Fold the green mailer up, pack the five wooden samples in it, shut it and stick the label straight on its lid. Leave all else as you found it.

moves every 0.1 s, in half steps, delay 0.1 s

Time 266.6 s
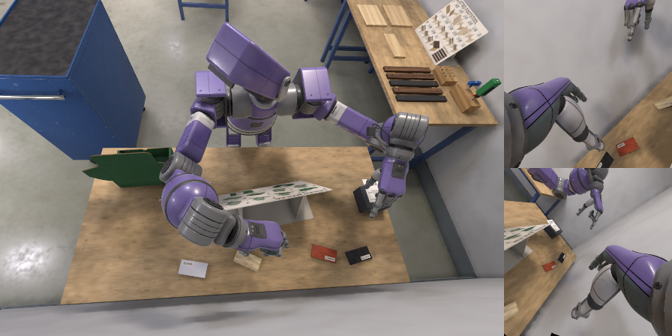C563 R517648271519594470597486518060t516496624i515598626m506543574r490540566e457655323 L595654306494597476520525595060t515504624i515402626m506456574r490460566e635672374

R501540502e507554491 L500540500e501544491
R501540502500500500500e507554491 L500540500e499544492
R500534500e508546493 L498536501e500540494
R500534500e508542493 L499534503e501536496
R501532502e506542494 L501532502499500498500e501534496
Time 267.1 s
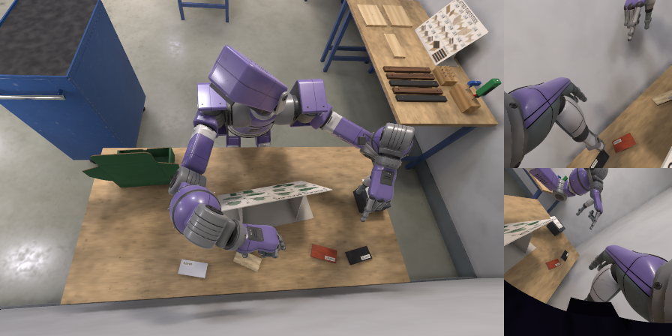C563 R517660271520593470597485518060t516496624i515598626m506543574r490540566e459670320 L595665307494597475520525595060t515504624i515402626m506456574r490460566e635685372

R499528503498500501500e508540493 L500530500e500534494
R499518503e511532494 L500520500e499526492
Re511518496 L499506503498500501500e499514492
hold
R500500500500500500500
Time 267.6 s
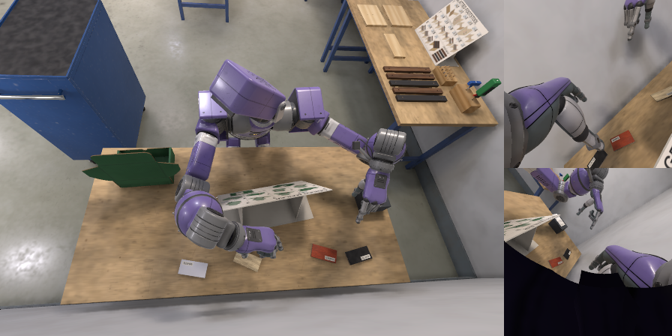C563 R517666271520593469597486518060t516496624i515598626m506543574r490540566e462679318 L595671307495596474520526594060t515504624i515402626m506456574r490460566e635693370

hold
hold
hold
R500500500e482488502
Re466478506
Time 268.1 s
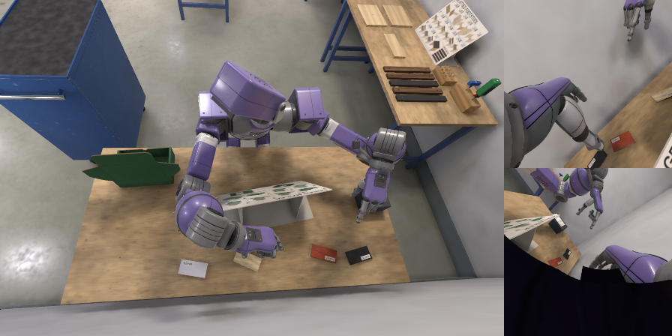C563 R517665271520593469597486518060t516496624i515598626m506543574r490540566e462679318 L595671307495596474520527594060t515504624i515402626m506456574r490460566e635693370

Re461478510
Re463476509
Re465474510 Le500498500
Re467472514
Re469472515
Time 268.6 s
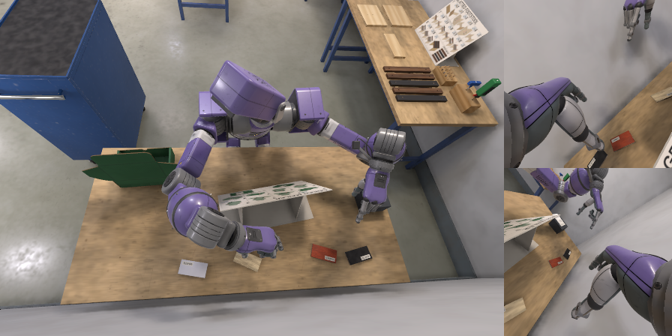C563 R517665271519593469597486518060t516496624i515598626m506543574r490540566e453673321 L595671307495596474520526594060t515504624i515402626m506456574r490460566e635692370

Re477478513
hold
hold
hold
hold
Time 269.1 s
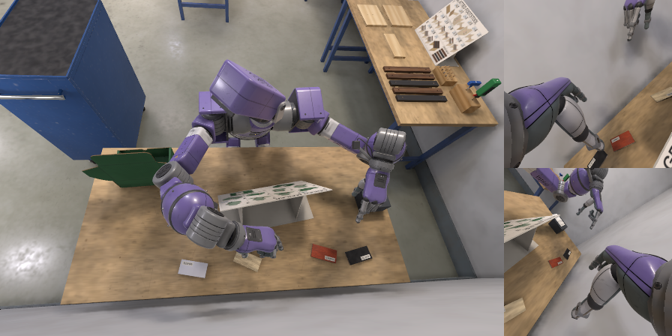C563 R517665271520593469597486518060t516496624i515598626m506543574r490540566e448668323 L595671307495596474520526594060t515504624i515402626m506456574r490460566e635692370

R498518501500494500500 L500516494503500501500
R498538501498488501500 L501534485505502502500
R496564499496480501500 L502560471508502505500
R496586499495474504500 L503580463512502509500
R494602500495470504500 L503594456513504508500
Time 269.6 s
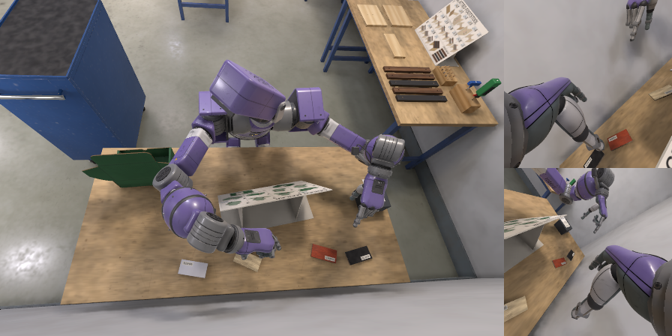C563 R517673271522593469595486527060t516496624i515598626m506543574r490540566e447673322 L595678304492597478521524595060t515504624i515402626m506456574r490460566e635696371

R494608500495468504500e489556500 L501598457513504508500
R494606500493466505500e494548500 L501598457513504508500
R494606502493466505500 L503598454514502510500
R494608500495466504500 L503600454514502510500
R494610500495468504500 L501600455513504508500
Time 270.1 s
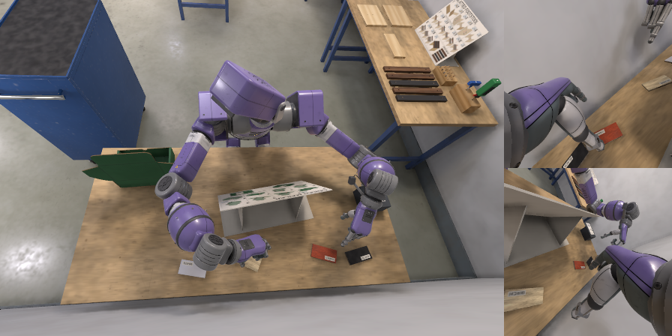C563 R515701272527592471583493555060t516496624i515598626m506543574r490540566e445688322 L595705293484598491522512597060t515504624i515402626m506456574r490460566e632708372

R494608500493468505500 L503600456513504508500
R492606501493468505500e511538502 L504598458513502508500
R494602500495472504500e513534502 L502596463511502507500
R496594501496480501500e513536502 L501590472508502504500
R498582501498488501500e508532505 L501580485
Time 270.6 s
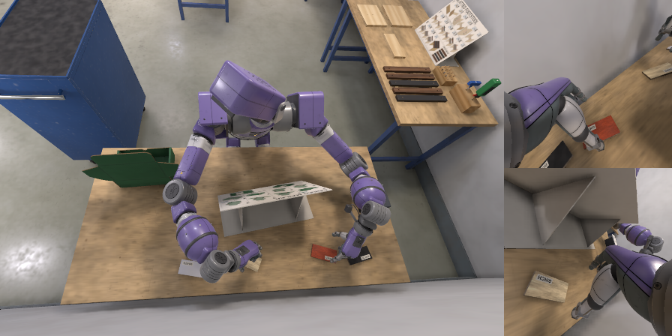C563 R514731272532591475564499577060t516496624i515598626m506543574r490540566e448701322 L595732282476597505525501597060t515504624i515402626m506456574r490460566e626718368

R498572501 L501568496501500502500
R500552500 L500552500
R500534500 L500534500
R500516500 L500516500
R500504500
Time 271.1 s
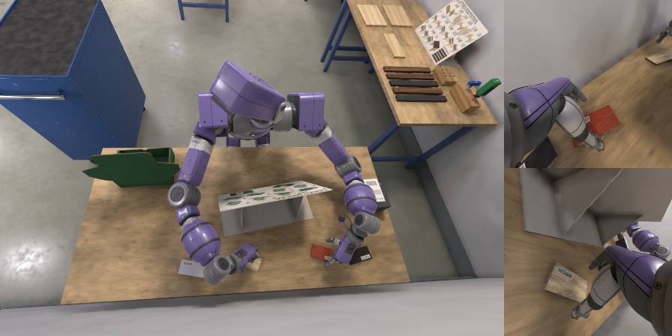C563 R513748272533591476560499580060t516496624i515598626m506543574r490540566e450708324 L595748280474596507525500597060t515504624i515402626m506456574r490460566e623724370

hold
hold
R500518500t500505500i500497500 L500518500500498500500t500495500i500504500
R500534500 L501536502
R500536500i500497500 L501536502500498500500i500504500
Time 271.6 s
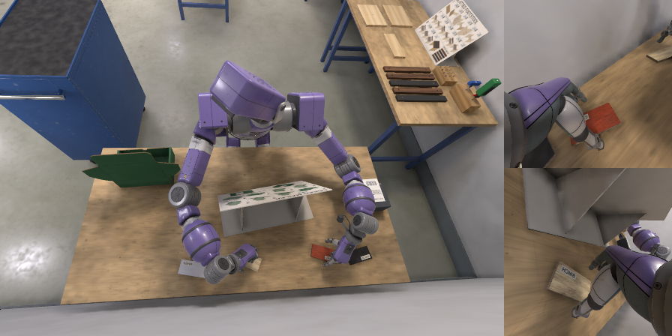C563 R513751272533591476560500580056t516499625i515595626m506543574r490540566e450709324 L595751280475597507525500597056t515501625i515405626m506456574r490460566e623724370

R498528501t499504499i499497499 L502528499t499496499i500503500
R498520501t499505497 L500520500t499495497i500504499
R500514500t500505495i500497499 L500516500t500495495i500503498
R502518499t501506493i501494494 L500522500t500493493i500505495
R502522499i501493493 L500528500i500507493
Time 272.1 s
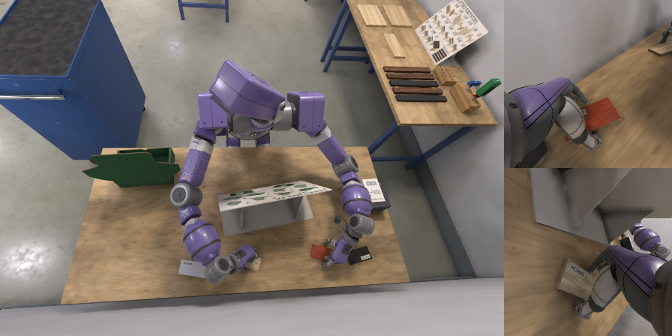C563 R513756272534591476560499580046t515506621i514592624m506543574r490540566e451711325 L596756280474597505524501597047t516494621i515408624m506456574r490460566e622727372

R499522498t500506491i501492493 L501526502t500494491i500508493
R499520498t502506491i501492493 L501524502t499493491i499509493
Rt503506492i502492493 Lt499493492i500508493
Rt501506495i502491493 Lt500494495i500509493
Rt500503499i501494497 Lt501495498i501508496
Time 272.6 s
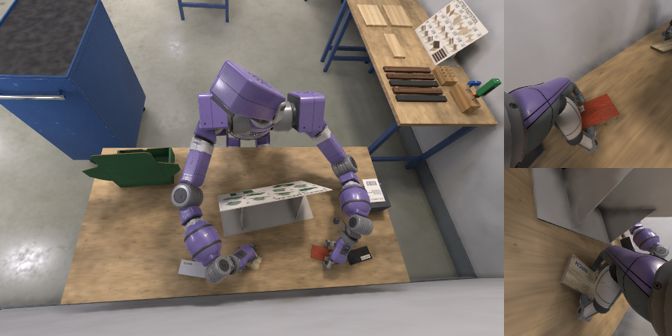C563 R514759272534591476560499580034t516514608i515584611m506543574r490540566e451713325 L596759280474597505524501597033t516485608i515417611m506456574r490460566e622728372

Rt500503501i501494502m500500499r500500499 Lt500499500i500504501
Rt500506500i501489502m500500497r500500497 Lt499496500i500508501m500500497r500500498
Rt500510499i502486500 Lt500492499i501512500r500500497
R499500498m500500497r500500497 L500500500t500490499i501513499m500500497r500500497
R499494498t501510498i502487498m500500497r500500497 L501494502t501490498i502512498m500500497r500500497
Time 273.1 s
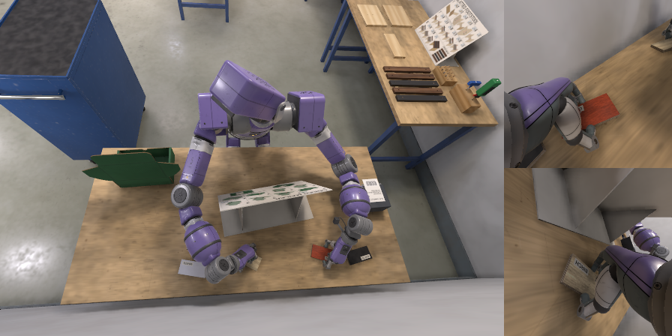C563 R513758272534591476560499580032t516516608i515582612m506543571r490540563e451713325 L596759280475597506524501597031t516484607i515419610m506456572r490459564e622728372

R499484498t501510498m500500497r500500497 L499484503502500499500m500500497r500500497
R499476498m500500497r500500497 L498474501m500500497
R500470500m500500497r500501497 L499468498m500500497r500499497
R500466500 L502464499
R500446500i501490498m501500497r500501498e492472495 L502446499m500500497r500499497
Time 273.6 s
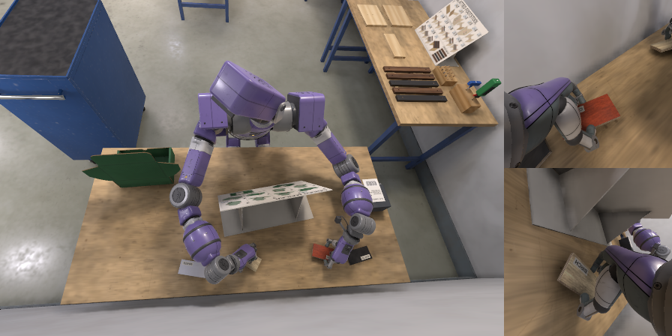C563 R513753272533591476560500580031t516516608i515580612m506543567r490541558e450711325 L596753280475597507524500597031t516484608i516420611m506456567r490459559e623726371

R498428501500502500500e487464494 L501426502
R497420503500508500500e482466496 L504412505500502500500m500500497r500499498
R495416504500518500500m500501498r500501499 L507402508500506500500
R491416505500526500500 L511398513500508500500
R488416507500532500500 L515394518500508500500m500499499r500499499
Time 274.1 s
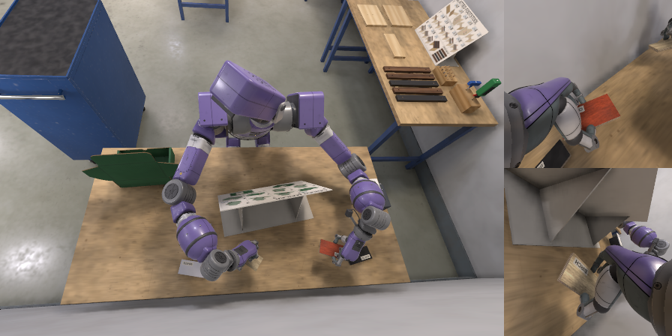C563 R512733273530591472567500574031t516516608i515580612m507544563r490542556e446703324 L597731281475597507527500596031t516484608i516420611m506456563r490457556e625718367

R488418507502536499500 L518394519500510500500
R488420507502536499500 L518394519501510502500
R488418507500538500500e465462510 L518392519503510501500
R489420506500538500500e468458512 L518396519502510499500
R488416507500536500500 L515398518500510500500
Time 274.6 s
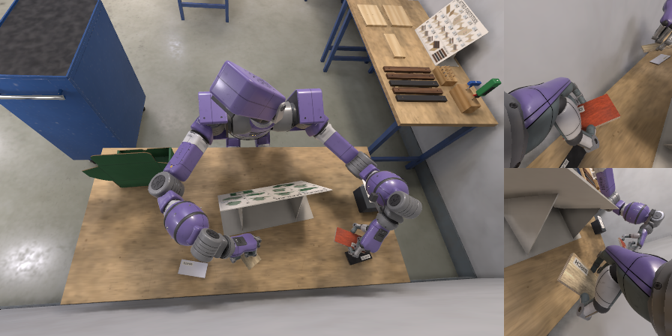C563 R509710274519591464588500547032t516516608i515580612m507544563r490542556e436695326 L602702287476596510535499594031t516484608i516420611m506455563r490457555e627704362

R488416507500536500500 L515406518500508500500e502432487
R489418506501536497500 L513428512500506500500e504438494
R489420506499536498500 L510452509500504500500e501460497
R489424506500536500500 L503478503e499482498
R489430506500532500500 L500494500
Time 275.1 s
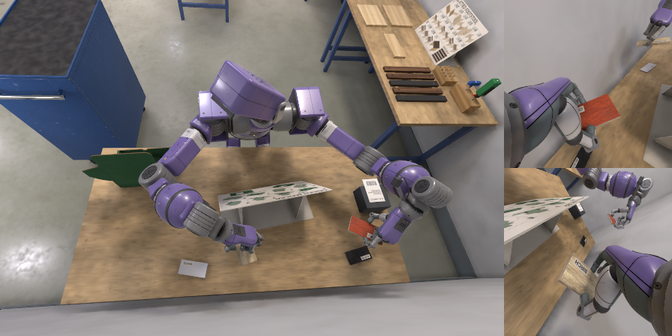C563 R505688276506591460599500514032t516516608i515580612m507544563r490542556e432683328 L605682290476597511541500591031t516484608i516420611m506455563r490457555e627688358

R493446505500524500500
R496462501500516500500
R498482501500508500500
hold
hold
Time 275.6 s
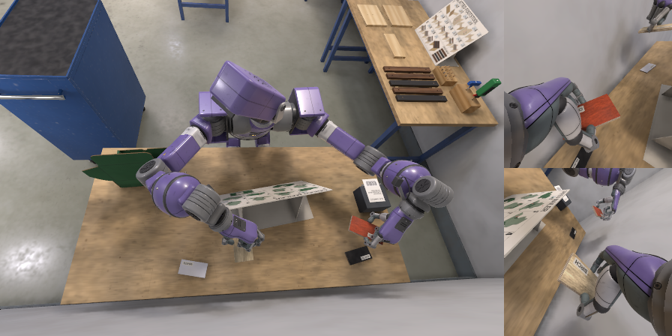C563 R503677276499591459600499497032t516516608i515580612m507544563r490542556e432675329 L605682290476596511540500591031t516484608i516420611m506455563r490457555e627688358

hold
R500498500 L500498500
R500490500e507500495 L500490500e495494498
R501476502e516496492 L500476500e492482495
R501462502e520488491 L501462502499500498500e489472493
R500452500e526480490 L499450503e486462490
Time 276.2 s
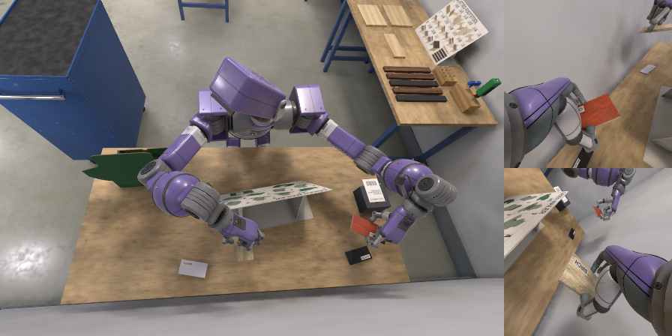C563 R503673277499591459600499497032t516516608i515580612m507544563r490542556e434675328 L605679290476597511540500591031t516484608i516420611m506455563r490457555e626686358

R500450500498502501500e521474494 L498450501e487460494
R500458500e514472497 L500458500e490462497
R501468502e509476501 L500470500500500500500e493470498
R501462502e511472500 L500464500e491466499
R500460500e511468500 L500460500e492460503
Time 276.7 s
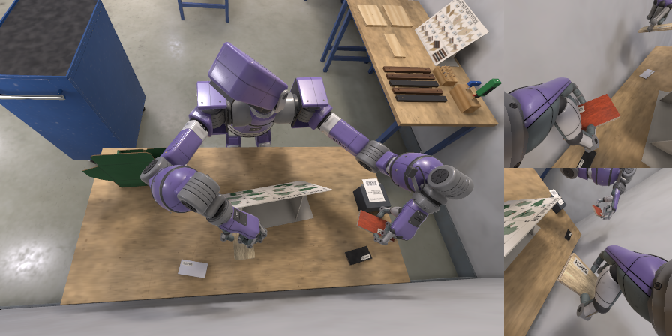C563 R503661277499591459600499497032t516516608i515580612m507544563r490542556e438668327 L605667291476597510540500591031t516484608i516420611m506455563r490457555e623675356

R500460500e511466502 L500458500e492458503
R500460500e510466503 L500460500e492460501
R500466500e510470503 L500466500e492464501
R500470500e511474502 L502470499e492466501
R499472498e512476504 L501472497e490468502
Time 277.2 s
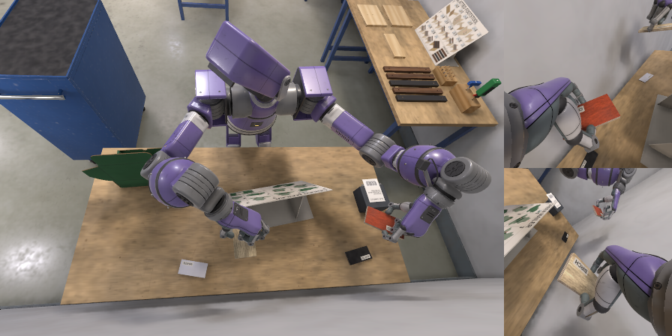C563 R503651277499591459600500497032t516516608i515580612m507544563r490542556e441660327 L605656291477597510540500591031t516484608i516420611m506455563r490457555e621665356

R501490497503500501500e510488505 Le491480503
R501502497e509498501 L499502498
L499508498502500499500
hold
hold
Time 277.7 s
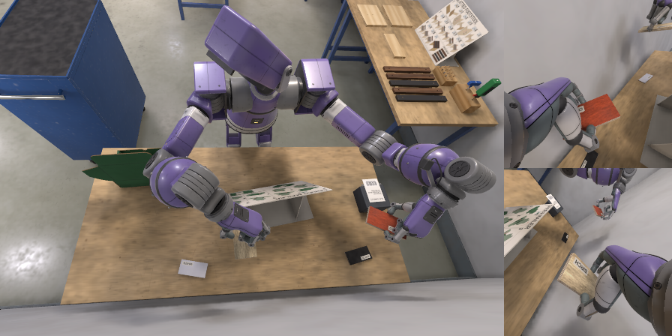C563 R503649276499592460600500497032t516516608i515580612m507544563r490542556e444657328 L605655290477597511540499591031t516484608i516420611m506455563r490457555e619661356

L501496502
B499499500
B498497500
B496495500
B493492500
